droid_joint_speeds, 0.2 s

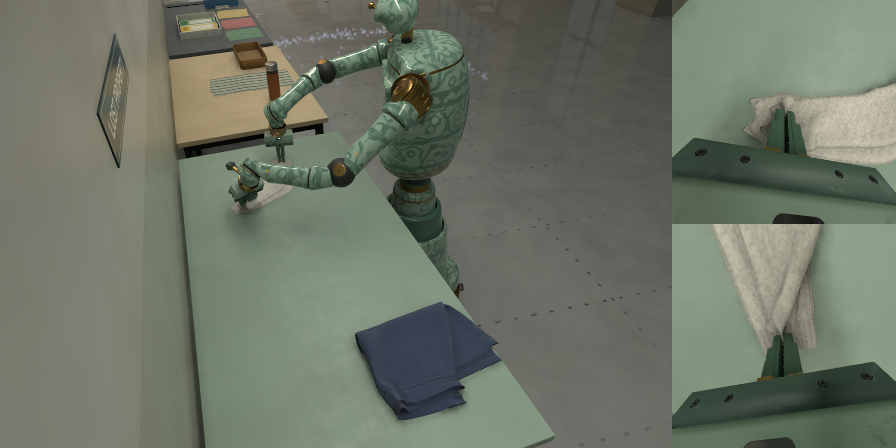R joints 82 4 -96 58 108 -91 -17, 550 -23 843, 0 0 -100, 99 17 0, 3. L joints 53 29 -32 59 86 -81 -19, 648 275 847, 36 -39 -85, -73 -68 0, 3. Torso joints 330. Base. Camera 218 1580 1791, 6 -78 -63, -100 -5 -3

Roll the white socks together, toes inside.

[-0.01, -0.01, 0.00, -0.03, 0.00, 0.01, -0.02, 1.00, 0.01, -0.01, 0.00, -0.04, 0.00, 0.01, -0.03, 1.00, 0.000, 0.000, 0.000, 0.00]
